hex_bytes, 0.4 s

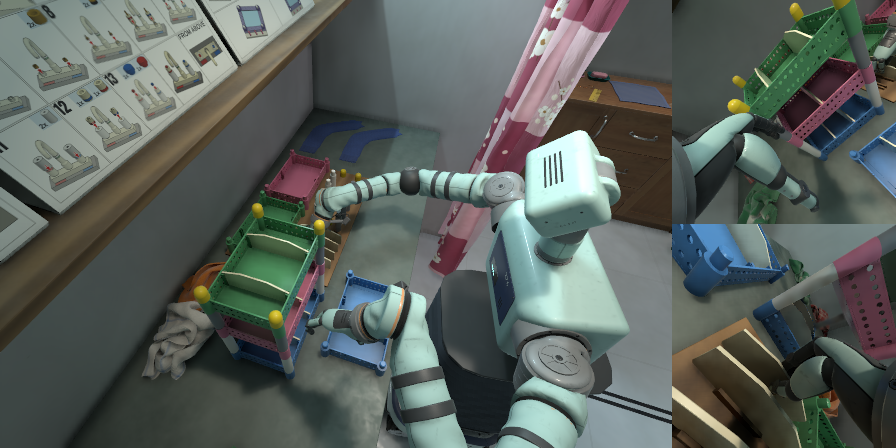R -63 880 617, -27 96 1, -31 -8 -95, 1, tips 13 31 105, 21 44 106, 6 45 106. L 20 631 250, 0 100 1, 97 0 -26, 81, tips 13 10 103, 20 -89 104, 6 -90 105. Base. Camera 935, 2 76 65, 100 -3 0

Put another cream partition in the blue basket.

7CD82B6C0800800800FFF8098607DC7FB7DC7F77FB7DA7F0800800800800800800000800800800800800800800800800800800800
